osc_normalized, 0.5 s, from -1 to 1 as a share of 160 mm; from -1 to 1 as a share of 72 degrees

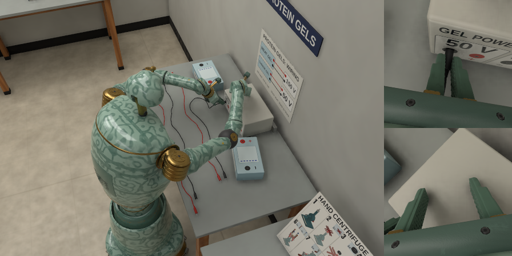R 754 9 126, 55 36 -75, 55 -84 0, 59. L 675 79 50, 60 -23 -77, -37 -93 -1, 10. Base. Camera -352 -916 1495, 41 50 -76, 77 -64 -1

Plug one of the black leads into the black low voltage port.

[0.000, 0.000, 0.000, 0.000, 0.000, 0.000, -0.08, -0.032, 0.014, -0.001, 0.000, 0.000, 0.000, 0.99, 0.001, 0.000, -0.001]
